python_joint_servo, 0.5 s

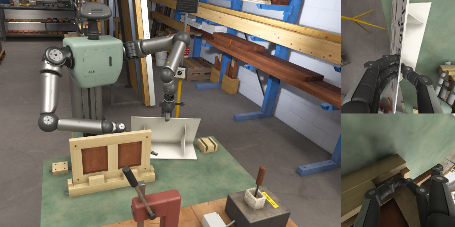R joints 37 24 -79 99 -12 -57 29, 523 56 87, 58 31 -75, 21 84 50, 0, tips 0 -6 144, 23 83 143, 0 5 146, -23 89 140. L joints 117 35 -135 111 -72 22 -56, 425 281 263, -26 17 -95, 80 -51 -31, 0, tips 0 9 145, 23 -6 146, 0 -7 146, -23 -7 146. Torso joints 933. Base. Camera 1597 -648 1033, -69 57 -44, 60 79 7
right.servo_j([0.642, 0.422, -1.379, 1.726, -0.205, -0.990, 0.512])
right.gripper.move(0.000)
right.move_thumb(0.000, -0.006, 0.144)
right.move_index(0.023, 0.083, 0.143)
right.move_middle(0.000, 0.005, 0.146)
right.move_ring(-0.023, 0.089, 0.140)
left.servo_j([2.046, 0.606, -2.352, 1.933, -1.248, 0.382, -0.981])
left.gripper.move(0.000)
left.move_thumb(0.000, 0.009, 0.145)
left.move_index(0.023, -0.006, 0.146)
left.move_middle(0.000, -0.007, 0.146)
left.move_ring(-0.023, -0.007, 0.146)
torso.move(0.933)
base.move(0.000, 0.000, 0.000)

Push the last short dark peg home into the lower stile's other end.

right.servo_j([0.634, 0.461, -1.391, 1.796, -0.181, -1.019, 0.521])
right.move_thumb(0.000, -0.016, 0.144)
right.move_index(0.023, 0.096, 0.134)
right.move_middle(0.000, 0.012, 0.145)
right.move_ring(-0.023, 0.098, 0.133)
left.servo_j([2.036, 0.603, -2.348, 1.901, -1.250, 0.399, -0.961])
left.move_thumb(0.000, -0.014, 0.132)
left.move_index(0.023, 0.005, 0.140)
left.move_middle(0.000, 0.004, 0.141)
left.move_ring(-0.023, 0.004, 0.141)
base.move(0.001, 0.000, -0.001)
